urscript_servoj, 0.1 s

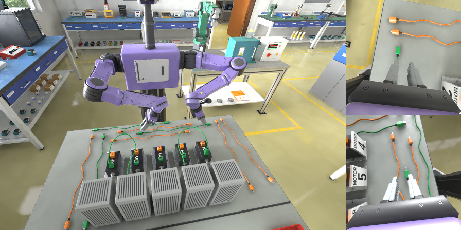R joints 93 11 64 114 -49 -121 54, 312 -88 79, 0 -55 -83, -100 -1 1, 27. L joints 99 65 50 139 -80 -116 24, 310 311 72, 1 48 -88, 100 -4 -1, 27. Torso joints 799. Base. Camera 1016 -43 787, -73 15 -66, 18 98 2
servoj([1.6254, 0.1875, 1.1095, 1.9918, -0.8507, -2.1063, 0.9416]) # right
rq_move(183) # right
servoj([1.7347, 1.1334, 0.8658, 2.4218, -1.4031, -2.0231, 0.4255]) # left
rq_move(183) # left
set_torso([0.799])
set_base([0.000, 0.000, 0.0000])

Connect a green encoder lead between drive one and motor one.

servoj([1.5790, 0.1005, 1.0766, 1.9373, -0.8807, -2.0866, 0.9636]) # right
servoj([1.7005, 1.0607, 0.7880, 2.4178, -1.4240, -2.0806, 0.6012]) # left
set_base([0.000, 0.000, 0.0004])
